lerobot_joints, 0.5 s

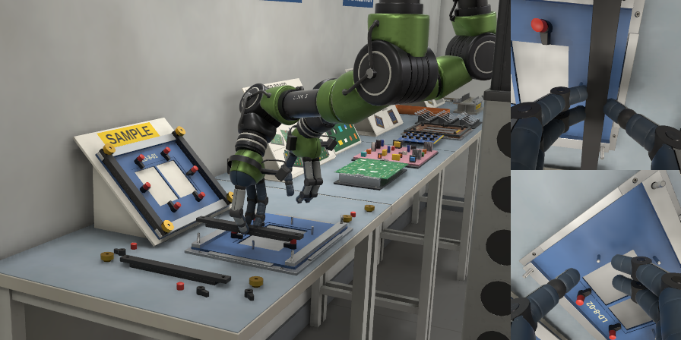R joints -42 -18 98 -45 -67 -94, 352 -86 78, 10 1 -100, -87 49 -8, 31, tips 0 -25 145, 12 24 147, -12 24 146. L joints -26 -9 89 -33 -97 -63, 360 143 63, 0 -6 -100, 0 100 -6, 13, tips 0 15 143, 12 -15 147, -12 -15 146. Torso joints 825. Base. Camera -227 1308 468, 43 -88 -22, -89 -45 3
{"right_j1.pos": -41.7, "right_j2.pos": -17.9, "right_j3.pos": 97.7, "right_j4.pos": -44.9, "right_j5.pos": -66.8, "right_j6.pos": -94.3, "right_grip.pos": 25, "right_thumb_x.pos": 0.0, "right_thumb_y.pos": -24.8, "right_thumb_z.pos": 145.5, "right_index_x.pos": 11.5, "right_index_y.pos": 23.8, "right_index_z.pos": 146.6, "right_middle_x.pos": -11.5, "right_middle_y.pos": 23.7, "right_middle_z.pos": 146.4, "left_j1.pos": -25.9, "left_j2.pos": -9.0, "left_j3.pos": 89.4, "left_j4.pos": -32.6, "left_j5.pos": -96.9, "left_j6.pos": -63.3, "left_grip.pos": 10, "left_thumb_x.pos": 0.0, "left_thumb_y.pos": 15.4, "left_thumb_z.pos": 143.4, "left_index_x.pos": 11.5, "left_index_y.pos": -14.8, "left_index_z.pos": 146.5, "left_middle_x.pos": -11.5, "left_middle_y.pos": -14.9, "left_middle_z.pos": 146.4, "t1.pos": 825.4, "forward.pos": 0.0, "left.pos": 0.0, "turn_left.pos": 0.0}

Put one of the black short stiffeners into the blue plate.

{"right_j1.pos": -39.5, "right_j2.pos": -28.0, "right_j3.pos": 105.8, "right_j4.pos": -42.2, "right_j5.pos": -79.0, "right_j6.pos": -81.3, "right_grip.pos": 26, "right_thumb_x.pos": 0.0, "right_thumb_y.pos": -25.4, "right_thumb_z.pos": 145.6, "right_index_x.pos": 11.5, "right_index_y.pos": 24.1, "right_index_z.pos": 146.6, "right_middle_x.pos": -11.5, "right_middle_y.pos": 24.2, "right_middle_z.pos": 146.6, "left_j1.pos": -25.8, "left_j2.pos": -9.1, "left_j3.pos": 89.3, "left_j4.pos": -32.0, "left_j5.pos": -96.5, "left_j6.pos": -63.2, "left_grip.pos": 0, "left_thumb_x.pos": 0.0, "left_thumb_y.pos": -11.6, "left_thumb_z.pos": 129.4, "left_index_x.pos": 11.5, "left_index_y.pos": 11.2, "left_index_z.pos": 132.5, "left_middle_x.pos": -11.5, "left_middle_y.pos": 10.6, "left_middle_z.pos": 133.9, "t1.pos": 825.4, "forward.pos": 0.0, "left.pos": 0.1, "turn_left.pos": 0.0}
